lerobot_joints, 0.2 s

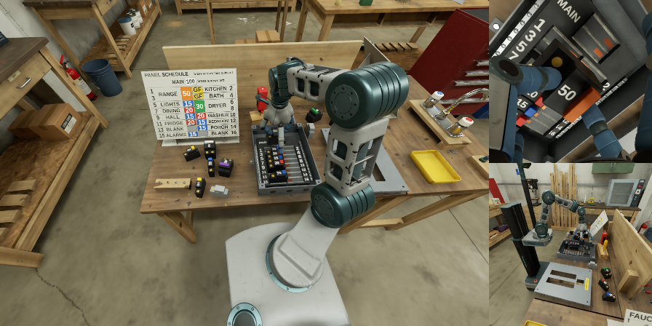R joints 50 -67 13 107 13 55 100, 541 -74 162, 10 -11 -99, -9 -99 10, 34, tips 0 -26 155, 97 0 156, 0 27 156, -98 0 155. Torso joints 575. Base. Head -9 55. Camera 11 152 736, 56 -9 -82, -16 -99 0
{"j1.pos": 50.4, "j2.pos": -66.5, "j3.pos": 13.3, "j4.pos": 107.0, "j5.pos": 13.5, "j6.pos": 55.4, "j7.pos": 99.5, "grip.pos": 21, "thumb_x.pos": 0.0, "thumb_y.pos": -25.8, "thumb_z.pos": 155.4, "index_x.pos": 97.2, "index_y.pos": 0.0, "index_z.pos": 155.8, "middle_x.pos": 0.0, "middle_y.pos": 27.1, "middle_z.pos": 156.2, "ring_x.pos": -98.1, "ring_y.pos": 0.0, "ring_z.pos": 155.4, "t1.pos": 575.1, "forward.pos": 0.0, "left.pos": 0.0, "turn_left.pos": 0.0, "pan.pos": -9.1, "tilt.pos": 55.4}

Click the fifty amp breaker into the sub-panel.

{"j1.pos": 50.3, "j2.pos": -66.3, "j3.pos": 15.1, "j4.pos": 108.0, "j5.pos": 12.6, "j6.pos": 53.0, "j7.pos": 101.2, "grip.pos": 12, "thumb_x.pos": 0.0, "thumb_y.pos": -8.9, "thumb_z.pos": 147.8, "index_x.pos": 96.8, "index_y.pos": 0.0, "index_z.pos": 155.9, "middle_x.pos": 0.0, "middle_y.pos": 1.3, "middle_z.pos": 142.6, "ring_x.pos": -98.1, "ring_y.pos": 0.0, "ring_z.pos": 155.3, "t1.pos": 575.1, "forward.pos": 0.1, "left.pos": 0.0, "turn_left.pos": 0.0, "pan.pos": -9.1, "tilt.pos": 55.4}
